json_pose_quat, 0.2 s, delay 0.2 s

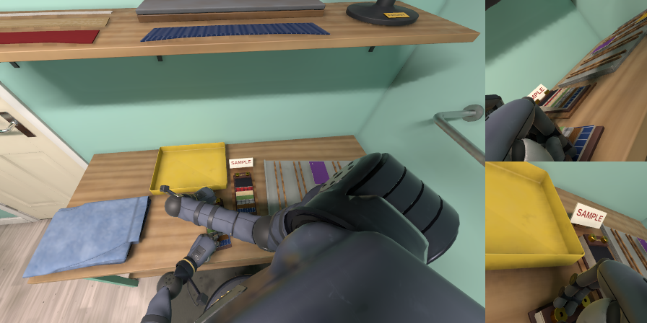R 477 -172 46, 1 -5 -100, 19 -98 5, 10, tips 11 35 124, 24 60 126, 7 59 125, -10 43 56, -22 41 51. L 315 -107 16, 12 -49 -86, -20 84 -50, 0, tips 21 -44 80, 17 -50 125, 6 -44 74, -10 -40 66, -22 -38 60. Base. Head -42 52. Camera 105 -50 796, 46 -41 -79, -67 -74 0
{"right": {"position": [0.477, -0.172, 0.046], "rotation": [0.024, 0.995, 0.093, 0.002], "gripper": 0.010, "thumb": [0.011, 0.035, 0.124], "index": [0.024, 0.060, 0.126], "middle": [0.007, 0.059, 0.125], "ring": [-0.010, 0.043, 0.056], "little": [-0.022, 0.041, 0.051]}, "left": {"position": [0.315, -0.107, 0.016], "rotation": [0.031, -0.111, 0.959, -0.258], "gripper": 0.000, "thumb": [0.021, -0.044, 0.080], "index": [0.017, -0.050, 0.125], "middle": [0.006, -0.044, 0.074], "ring": [-0.010, -0.040, 0.066], "little": [-0.022, -0.038, 0.060]}, "base": [0.000, 0.000, 0.000], "head": [-0.735, 0.906]}

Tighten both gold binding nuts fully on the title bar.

{"right": {"position": [0.478, -0.172, 0.045], "rotation": [0.023, 0.995, 0.092, 0.002], "gripper": 0.000, "thumb": [0.026, 0.066, 0.110], "index": [0.021, 0.043, 0.119], "middle": [0.005, 0.046, 0.119], "little": [-0.021, 0.041, 0.052]}, "left": {"position": [0.315, -0.106, 0.010], "rotation": [0.030, -0.111, 0.960, -0.255], "index": [0.016, -0.054, 0.125], "middle": [0.007, -0.044, 0.074], "ring": [-0.010, -0.040, 0.067]}}
